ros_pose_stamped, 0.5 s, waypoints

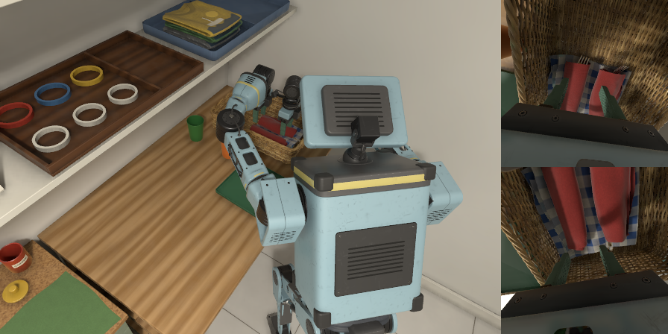R 562 70 909, -1 -1 -100, 75 -67 0, 55. L 657 169 909, 1 0 -100, 74 -67 1, 58. Base. Camera -480 488 1867, 65 -17 -74, -18 -98 7
right_pose: {position: {x: 0.5616, y: 0.0700, z: 0.9092}, orientation: {x: 0.913, y: 0.408, z: -0.005, w: 0.004}}
right_gripper: {position: 0.0552}
left_pose: {position: {x: 0.6567, y: 0.1688, z: 0.9087}, orientation: {x: 0.914, y: 0.405, z: 0.004, w: 0.004}}
left_gripper: {position: 0.0583}
base: {forward: 0.0000, left: 0.0000, turn_left: 0.000}

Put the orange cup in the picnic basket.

right_pose: {position: {x: 0.5472, y: 0.0576, z: 0.9653}, orientation: {x: 0.913, y: 0.408, z: -0.003, w: -0.002}}
right_gripper: {position: 0.0622}
left_pose: {position: {x: 0.6359, y: 0.1899, z: 0.9630}, orientation: {x: 0.947, y: 0.319, z: 0.037, w: -0.013}}
left_gripper: {position: 0.0693}
base: {forward: -0.0001, left: 0.0002, turn_left: 0.000}
